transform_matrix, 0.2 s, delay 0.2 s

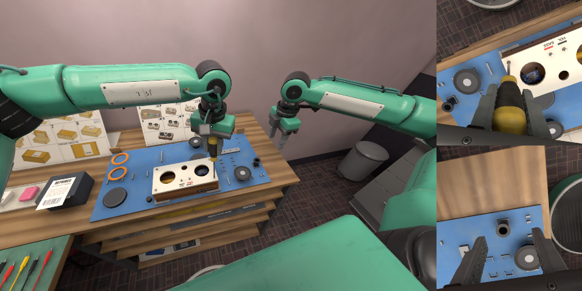R 475 -376 179, 0 0 -100, -100 8 0, 55. L 451 -118 236, -1 1 -100, 60 80 0, 29. Base. Camera 132 -28 575, 68 -23 -70, -32 -95 0
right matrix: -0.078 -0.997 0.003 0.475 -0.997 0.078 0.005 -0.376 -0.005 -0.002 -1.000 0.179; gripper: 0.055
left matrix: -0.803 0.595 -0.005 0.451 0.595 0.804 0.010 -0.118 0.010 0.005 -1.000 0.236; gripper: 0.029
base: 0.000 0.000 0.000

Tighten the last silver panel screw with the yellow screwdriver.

right matrix: -0.078 -0.997 0.002 0.476 -0.997 0.078 0.005 -0.376 -0.005 -0.002 -1.000 0.179
left matrix: -0.668 0.744 -0.004 0.452 0.744 0.668 0.013 -0.118 0.012 0.005 -1.000 0.231; gripper: 0.000
